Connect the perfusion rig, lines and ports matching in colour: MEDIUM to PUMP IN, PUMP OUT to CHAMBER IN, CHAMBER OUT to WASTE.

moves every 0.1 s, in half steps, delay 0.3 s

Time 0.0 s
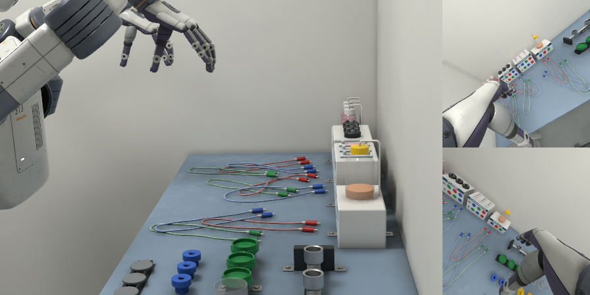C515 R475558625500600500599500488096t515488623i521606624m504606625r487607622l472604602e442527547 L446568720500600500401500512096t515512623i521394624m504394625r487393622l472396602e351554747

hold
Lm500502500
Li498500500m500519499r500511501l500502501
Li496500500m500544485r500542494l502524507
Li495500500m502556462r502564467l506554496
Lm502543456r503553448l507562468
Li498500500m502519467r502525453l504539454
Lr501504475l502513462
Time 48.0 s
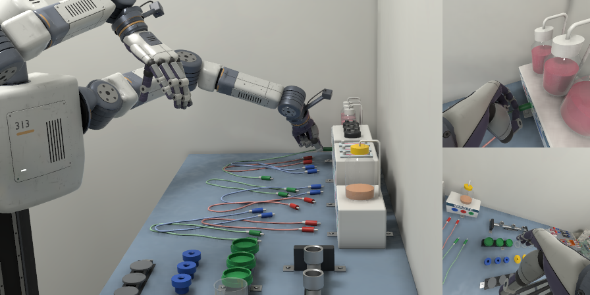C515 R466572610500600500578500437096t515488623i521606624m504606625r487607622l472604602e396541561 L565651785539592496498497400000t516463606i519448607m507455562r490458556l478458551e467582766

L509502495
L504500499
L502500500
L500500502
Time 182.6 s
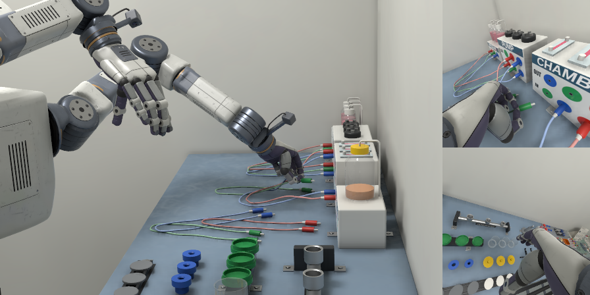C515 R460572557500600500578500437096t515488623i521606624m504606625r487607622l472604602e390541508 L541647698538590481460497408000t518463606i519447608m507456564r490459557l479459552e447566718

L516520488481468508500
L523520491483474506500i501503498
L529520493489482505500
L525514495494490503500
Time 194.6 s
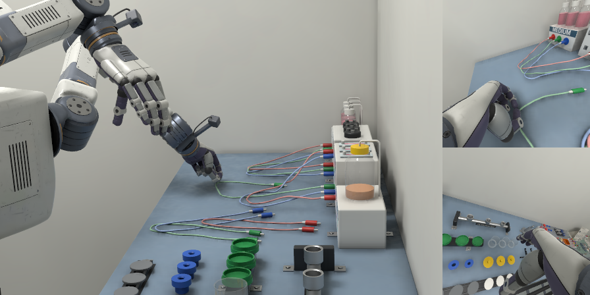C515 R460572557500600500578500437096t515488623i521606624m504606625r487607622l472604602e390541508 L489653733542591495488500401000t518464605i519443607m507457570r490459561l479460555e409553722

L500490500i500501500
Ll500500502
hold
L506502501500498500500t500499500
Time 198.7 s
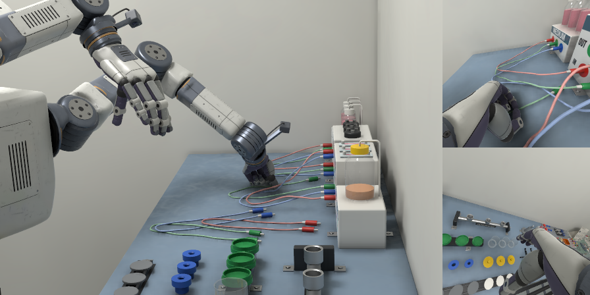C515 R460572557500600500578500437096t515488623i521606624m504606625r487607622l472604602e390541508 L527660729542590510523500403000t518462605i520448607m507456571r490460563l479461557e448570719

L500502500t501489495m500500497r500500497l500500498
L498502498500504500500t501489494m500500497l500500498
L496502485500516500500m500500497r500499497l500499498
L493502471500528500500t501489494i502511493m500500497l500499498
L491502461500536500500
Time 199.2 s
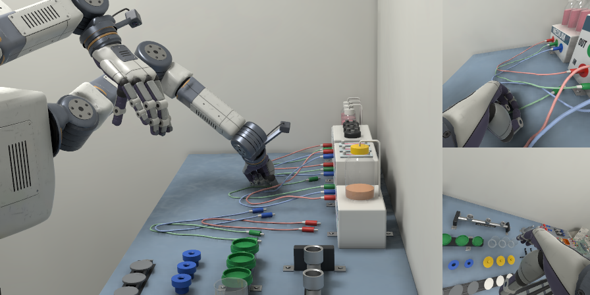C515 R460572557500600500578500437096t515488623i521606624m504606625r487607622l472604602e390541508 L527660729542590510523500403000t518462606i519448607m507456567r490460560l479461554e448570719

L491502459500538500500m500499498r499499499l500499499
L491502459500538500500l500499499
L492502465500534500500t501488494r499499499
L495502477498520500500r500498499
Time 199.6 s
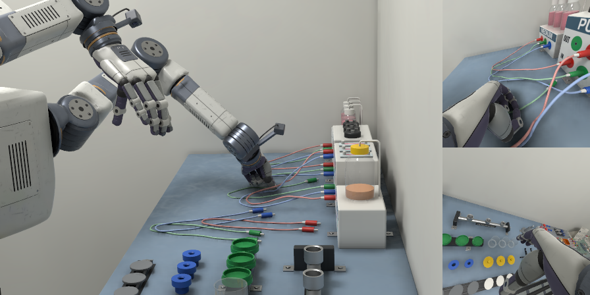C515 R460572557500600500578500437096t515488623i521606624m504606625r487607622l472604602e390541508 L526660724543590503506500400000t518462606i520448608m507456564r491459557l479460552e445567719

hold
L500502498500502500500
hold
hold
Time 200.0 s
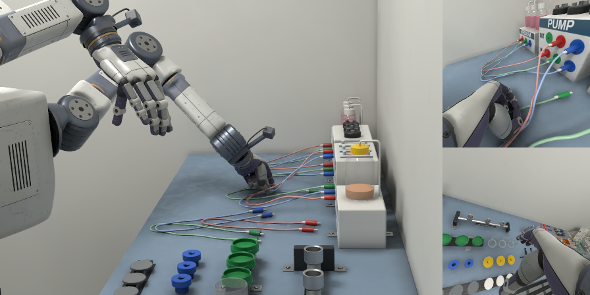C515 R460572557500600500578500437096t515488623i521606624m504606625r487607622l472604602e390541508 L524660717542590493484500401000t518461606i520448608m507455563r490458556l478459551e442564720

Lt501489494
L502500500t500490494i501510493
Lt500494496i500506496m500500502r500501502l500501501
Lt499501499i499497499m499501506r500501503l501501503
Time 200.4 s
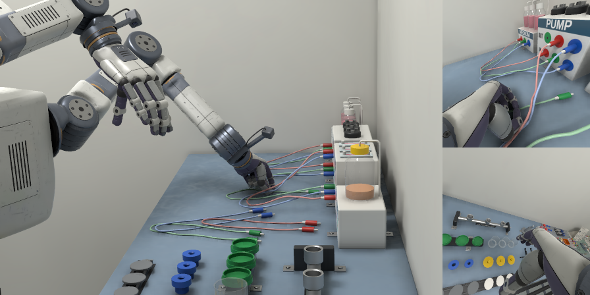C515 R460572557500600500578500437096t515488623i521606624m504606625r487607622l472604602e390541508 L524660716542590493483500401000t518461606i520448608m507455563r490457556l478459551e442564720

Lt499506501i498491500m500503509r500502508l501502507
Lt500507500i499490500m499501509r500501505l500501505
Lt500508501m500500506
Lt500506500i500496500r500500502l500500502
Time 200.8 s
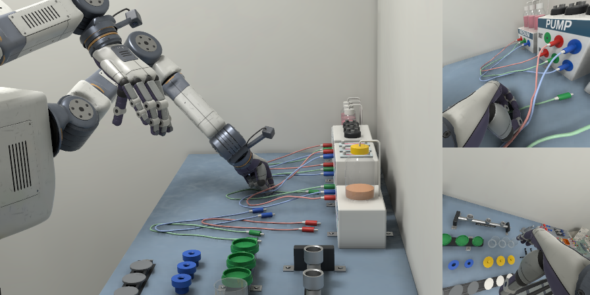C515 R460572557500600500578500437096t515488623i521606624m504606625r487607622l472604602e390541508 L524660716542590493483500401000t518461606i519448608m507456565r490458557l478459552e442564720

L500500500
L500496500r500500502
L498482504t500499500i500502500r500501502l501500501
L497464508t500496499i500504499m500500498r500500499l501500499
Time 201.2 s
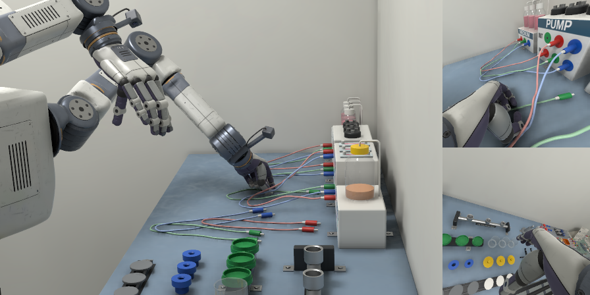C515 R460572557500600500578500437096t515488623i521606624m504606625r487607622l472604602e390541508 L524660717542590493483500401006t518469606i518438608m506457574r490459563l478461557e442564720

L501444506t500499500i500501500m500499500r500500501l500500501
L508432503t500499500m500500501r500500501
L527432495500502500500t500500501
L546442488500506500500m500500501
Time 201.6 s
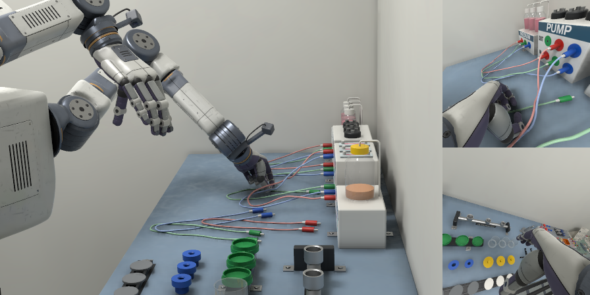C515 R460572557500600500578500437096t515488623i521606624m504606625r487607622l472604602e390541508 L524656717542590493483500401006t518469606i518439607m506457574r490460565l479461559e439562720

L567466476500510502500
L578488469500510500500
L574518471500510500500
L559540475500508500500
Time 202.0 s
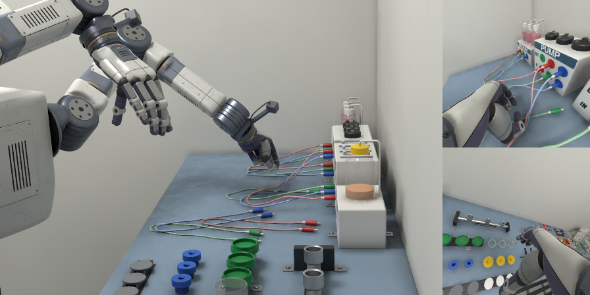C515 R460572557500600500578500437096t515488623i521606624m504606625r487607622l472604602e390541508 L529642716542590492481500402005t518468606i518439607m506457574r490460566l478461560e437558719

L534550486
L511544495500502498500
L500528500
hold
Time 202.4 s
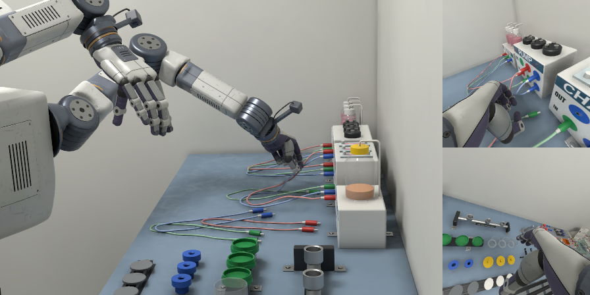C515 R460572557500600500578500437096t515488623i521606624m504606625r487607622l472604602e390541508 L544645710540591489474500403005t518468606i518439608m506457574r490460566l478461560e447566718

Li499499500
hold
L500504500
L502522502501506506500
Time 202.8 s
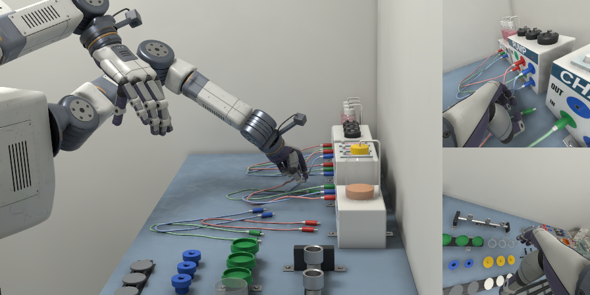C515 R460572557500600500578500437096t515488623i521606624m504606625r487607622l472604602e390541508 L545651710541590489473500404005t518468606i518438608m506457574r490460566l478461560e450569717

L504542502503510510500
L506546503503508508500i500500501
L506536501501504504500
L502520498
L500508500i500501500
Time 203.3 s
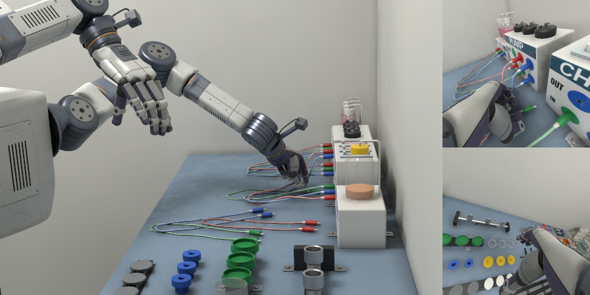C515 R460572557500600500578500437096t515488623i521606624m504606625r487607622l472604602e390541508 L546655710537592488470500405006t518468606i518438608m506457575r490460566l478461560e452571717

hold
Lt499495500i500506500
Lt500495500
Lt500496500i501505500
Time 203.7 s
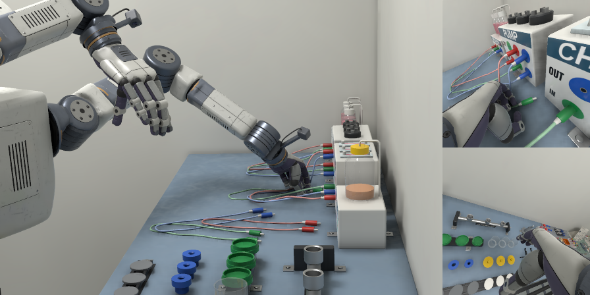C515 R460572557500600500578500437096t515488623i521606624m504606625r487607622l472604602e390541508 L546659710535593488468500405006t518468606i518438608m506457575r490460566l478461560e454573716

Li501505500
L500504498i501505500
Lt500499500i501505500
Lt500498500i501505499
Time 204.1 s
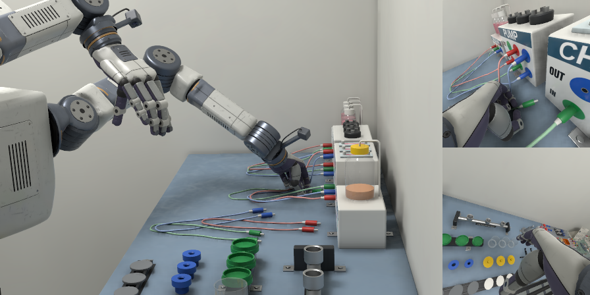C515 R460572557500600500578500437096t515488623i521606624m504606625r487607622l472604602e390541508 L546660710535593488468500405000t518463606i518443608m506457574r490460566l478461560e454573716

Lt500496500i500505499
hold
Lt499500500i500501499
Lt500498498i501504497m500500499r500500499l501500499
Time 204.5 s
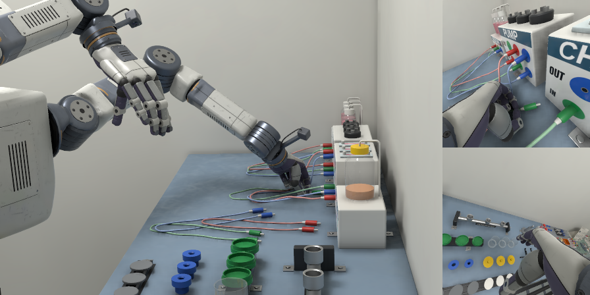C515 R460572557500600500578500437096t515488623i521606624m504606625r487607622l472604602e390541508 L546660710535593488468500405000t518462606i520448608m506457575r490460566l478461560e454573716

Lt500495497i501506496m500500497r500500497l501500498
Lt501493496i502507495l501500497
Lm500500497r500500497
Lt500493497m500500497r500500497l501500497
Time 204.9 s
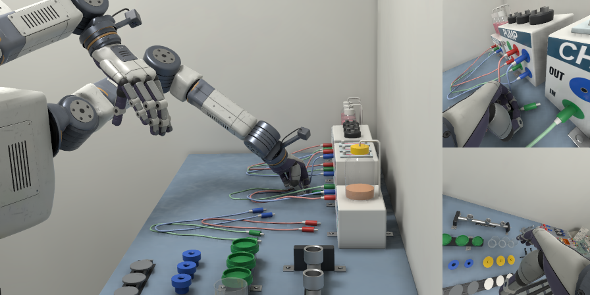C515 R460572557500600500578500437096t515488623i521606624m504606625r487607622l472604602e390541508 L546660710535593488468500405000t518462606i519448608m506456574r490460566l478461560e454573716

Li496506496m500500497r500500497
Lm500500497r500500497l500500498
Lm500500497r500500497l500500498
Lm500500497l500500498
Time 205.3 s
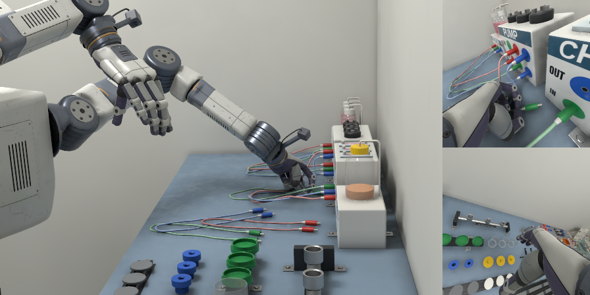C515 R460572557500600500578500437096t515488623i521606624m504606625r487607622l472604602e390541508 L546660710535593488468500405000t520462606i525450608m506456571r490460562l479461556e454573716

Lm500500497r500499497l500499498
Lt501494497r500500498l500500498
Lt501497498i501502497m500500501r500500501l500500501
Lt500504500i499494499m500499504r500502503
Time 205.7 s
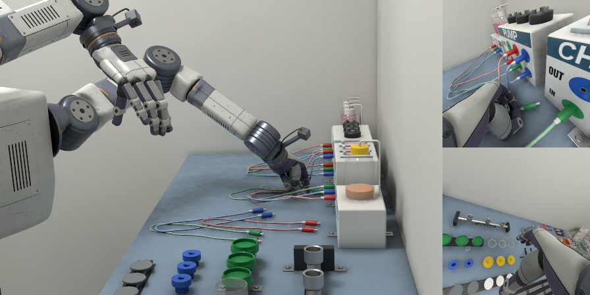C515 R460572557500600500578500437096t515488623i521606624m504606625r487607622l472604602e390541508 L546660710535593488468500405000t517462606i519449608m507456566r490460559l479460553e454573716

Lt500508500i498488499m500500505r500500505l500501506
Lt500510501i498487500r500500505
Lt500510502i498489501m500502506
Lt500507502i499492501m500501506r499500504
Lt500505502m499500505r499500504l500500502
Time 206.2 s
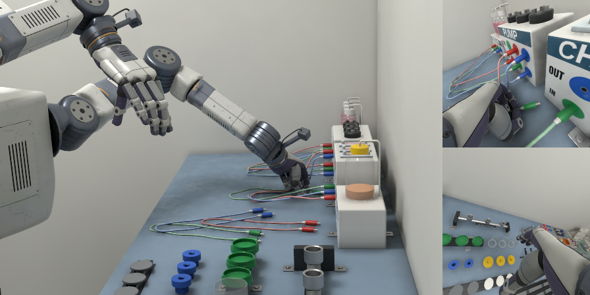C515 R460572557500600500578500437096t515488623i521606624m504606625r487607622l472604602e390541508 L546660710535593488468500405000t518464605i519444607m507456569r491461561l479461555e454573716

L500502500t500502500i500499500
L500494500t500493497i501508497m500500498r500499499l501499500
L496484503t501484493i503517492m500501497r500500497l501500497
L479472509t502476488i504523487m501500497l501500497
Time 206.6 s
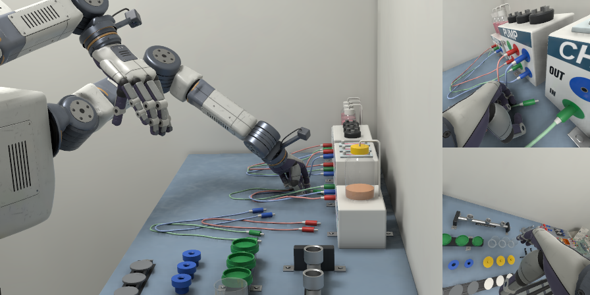C515 R460572557500600500578500437096t515488623i521606624m504606625r487607622l472604602e390541508 L546660710535593488468500405012t518472606i517433607m506457576r490460566l478461559e454573716

L462468513t499505503i499495503m500499500r500500501l500500501
L471478508t499511504l500500502
Lt499511504i498489506
L500502500t500506502i499495502m500500501
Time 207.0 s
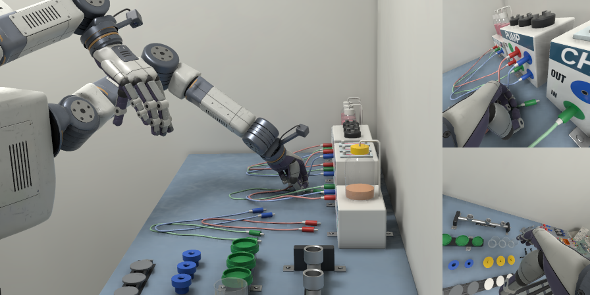C515 R460573557500600500578500437096t515488623i521606624m504606625r487607622l472604602e390541508 L544657711535593488468500405000t519459601i520447601m506457573r490460565l479461557e452570717

hold
Lt500501501
hold
L500498500
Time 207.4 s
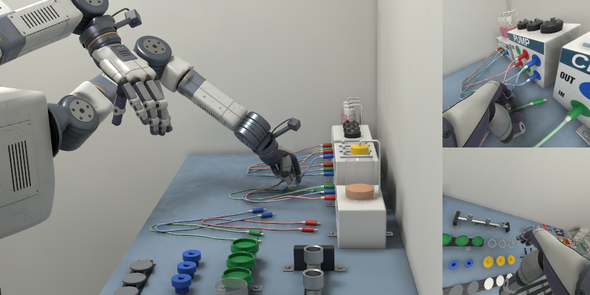C515 R460572557500600500578500437096t515488623i521606624m504606625r487607622l472604602e390541508 L541654712535593488468500405009t518470606i518436608m506456574r490460566l479461559e449567717

L500498502
hold
hold
hold
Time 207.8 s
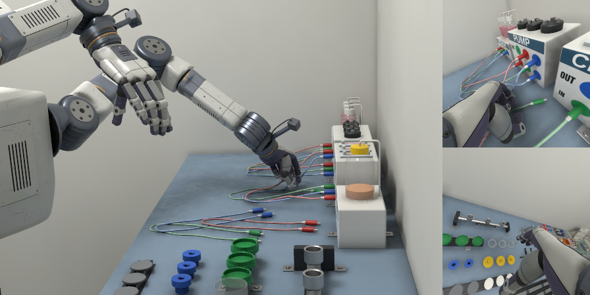C515 R460572557500600500578500437096t515488623i521606624m504606625r487607622l472604602e390541508 L540654712535593488468500405010t518471607i518435608m506456574r490460566l479461559e449567717

L519506496499504496500t500498499i500501499r500500499
L537512494497510494500t500496498i500504498m500500498r500500498l500500499
L543518495497510494500t500499500i500501500m500500499r500500499l501500500
L537520496499508494500t500498499i500502499m500500499r500500499l500500499
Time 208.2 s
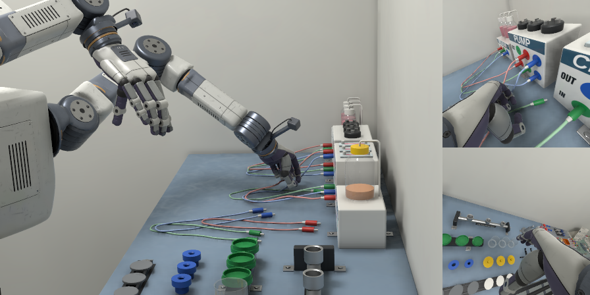C515 R460572557500600500578500437096t515488623i521606624m504606625r487607622l472604602e390541508 L541654712536593488468500405010t518471607i518435608m506456574r490460566l479461559e448566717

L523522497t500496499i500504499m500500497r500500497l501500498
L508522497t500501501i500499501m500500501r500500501l500500501
L502516498t500500501i500501500m500500501r500500501l500500501
L502510498498500500500t500502501i500499501r500500502
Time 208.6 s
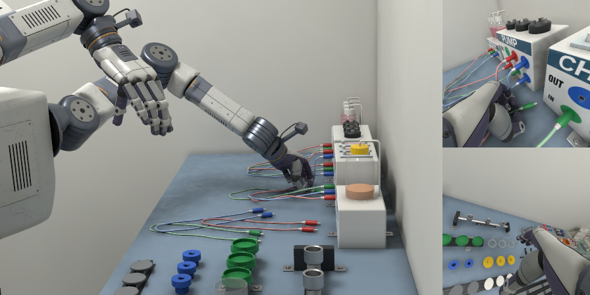C515 R460572557500600500578500437096t515488623i521606624m504606625r487607622l472604602e390541508 L549657711539591484462500408006t518468605i518438607m506457573r490460565l479461559e452571717

Li500500501m500500502r500500501l500500501
Lt500496500i500504501m500500501
hold
Li501505500
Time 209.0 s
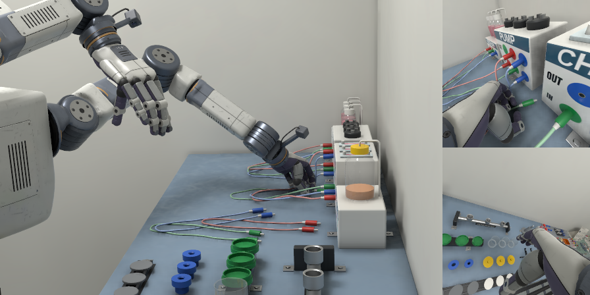C515 R460572557500600500578500437096t515488623i521606624m504606625r487607622l472604602e390541508 L549659711540590484462500408005t518468606i518438607m506457573r490460566l478461559e453573716

Lt500498500i501505500
Li501505500
Lt499499500i500505500
Lt500504500i501505499
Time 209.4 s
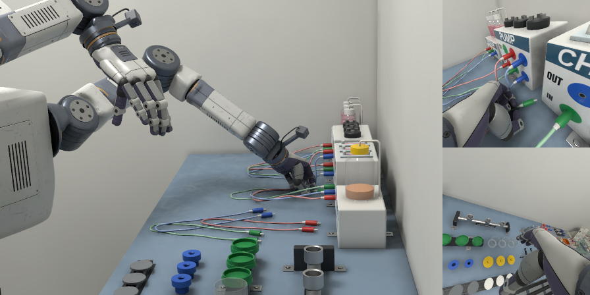C515 R460572557500600500578500437096t515488623i521606624m504606625r487607622l472604602e390541508 L550659711540590484462500408000t518464606i519442608m506457574r490460566l478461560e454573716

Lt500504500i501505499
Li500505499
Li500504499
Lt500499500i500501500
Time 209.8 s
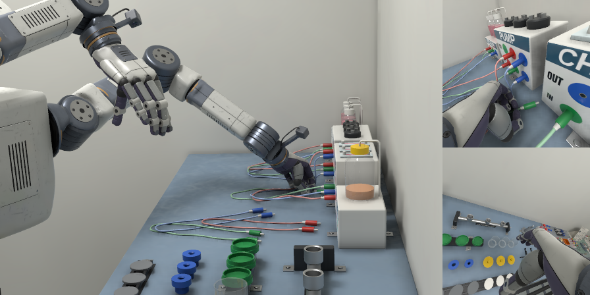C515 R460572557500600500578500437096t515488623i521606624m504606625r487607622l472604602e390541508 L550659711540590484462500408000t517465606i519447608m506457574r490460566l478461560e454573716

Lt500495498i500502498m500500498r500500498l501500498
Lt501493497i501504497m500500497r500500497
Lm500500497l501500497
Lt500493498i501505497m500500497r500500497l501500497
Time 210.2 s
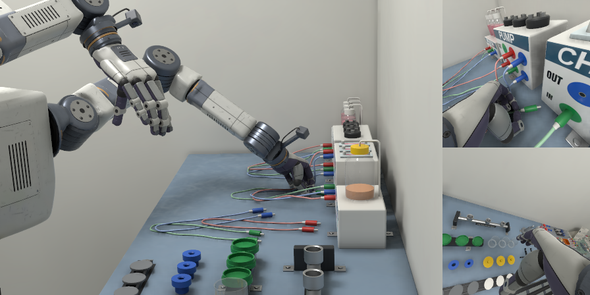C515 R460572557500600500578500437096t515488623i521606624m504606625r487607622l472604602e390541508 L550660711539590484462500408000t518466606i519450607m506457574r490460566l478461560e454573716

Li501506497m500500497r500500497
Lm500500497l501500497
L500502500t500493497m500500497r500500497
Ll500500498
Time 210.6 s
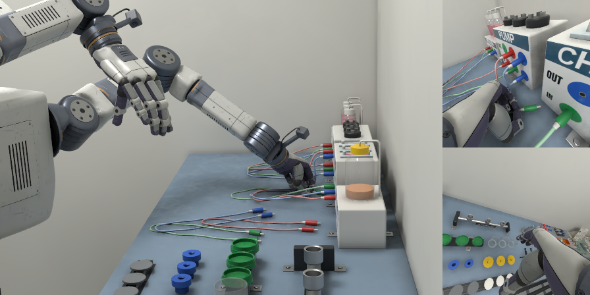C515 R460572557500600500578500437096t515488623i521606624m504606625r487607622l472604602e390541508 L550660711539590484462500408000t518464606i520450607m506457570r490460563l479461556e454573716

Lt500495497i500503497m500500499r500500499l500499500
Lt500500499i499495499m500501503r500500502l500500502
Lt500503500i499489500m500500505l500499504
Lt500505501i499488501r500499505l500500504
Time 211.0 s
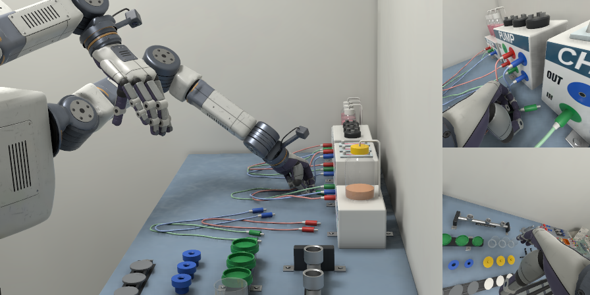C515 R460572557500600500578500437096t515488623i521606624m504606625r487607622l472604602e390541508 L549660711539590484462500408000t518464606i519450608m506456567r490460560l479461554e454573716

Lt500504501i499489501m500499505r500499504
Lt500504501i499492501r500500504l500500502
Lm500500503r500500503l500500501
Li499496501
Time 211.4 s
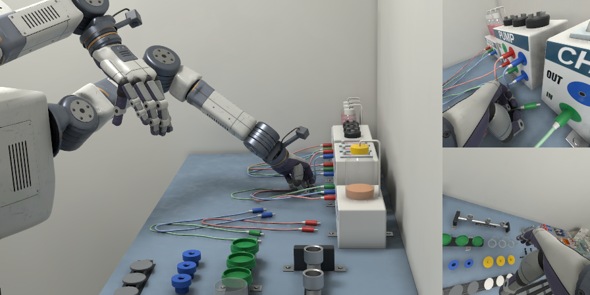C515 R460572557500600500578500437096t515488623i521606624m504606625r487607622l472604602e390541508 L549660711539590484462500408003t518466606i519441607m506456572r490460564l479460558e454573716

L500498502t499501500i499498500
L500494500t500495498i501505498m500500497r500500498l500500499
L505492495500504500500t501488495i502511495r500500497l500500497
L507494489500508500500t502484492i503515492m500500497l501500497
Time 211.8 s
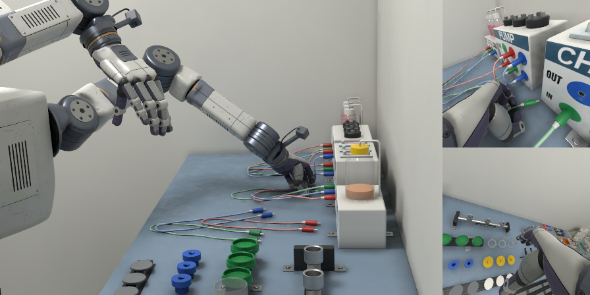C515 R460572557500600500578500437096t515488623i521606624m504606625r487607622l472604602e390541508 L549660711539590484462500408007t518469606i518436608m506456576r490460567l478460559e454573716

L505498489t499504502i499497502m500500501r500500501l500500501
Lt499509504i498491506r500500501l500500502
Li498489506
Li499493503l500500501
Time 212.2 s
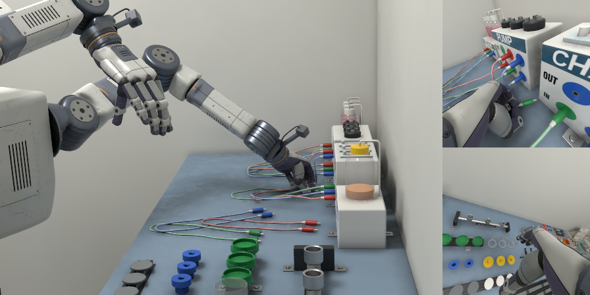C515 R460572557500600500578500437096t515488623i521606624m504606625r487607622l472604602e390541508 L550658710539591482459500409000t519458602i520446603m506456573r490460565l479460556e453573716

Li499495502
hold
hold
Li500498500
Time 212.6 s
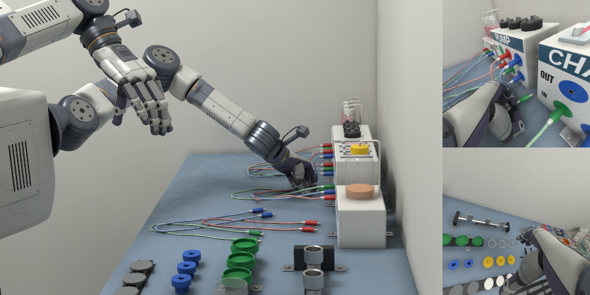C515 R460572557500600500578500437096t515488623i521606624m504606625r487607622l472604602e390541508 L550659709539590482459500409006t518467606i518437608m506456574r490460566l478460559e453573716

L503498504500498500500t500502500i500497500
L507490509502492502500
L510488513503484506500
L514494516503474510500
